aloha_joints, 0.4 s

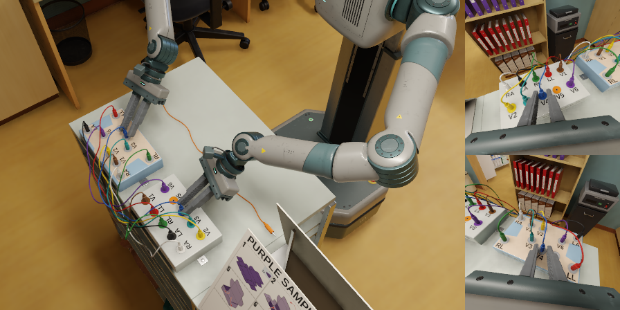R joints 82 38 -103 97 37 -47 70, 785 -161 69, 68 19 -71, 27 -96 0, 22. L joints 84 36 -106 97 36 -48 74, 788 154 68, 69 -18 -71, -25 -97 0, 22. Torso joints 740. Base. Camera 1055 734 1241, -33 -45 -83, -81 59 0
[1.467, 0.628, -1.858, 1.690, 0.629, -0.829, 1.283, 0.17, 1.432, 0.658, -1.803, 1.700, 0.641, -0.828, 1.219, 0.17, 0.740, 0.000, 0.000, 0.000]

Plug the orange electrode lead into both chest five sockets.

[1.513, 0.654, -1.870, 1.751, 0.684, -0.861, 1.249, 0.17, 1.480, 0.684, -1.822, 1.766, 0.685, -0.866, 1.197, 0.17, 0.740, 0.000, 0.000, 0.000]
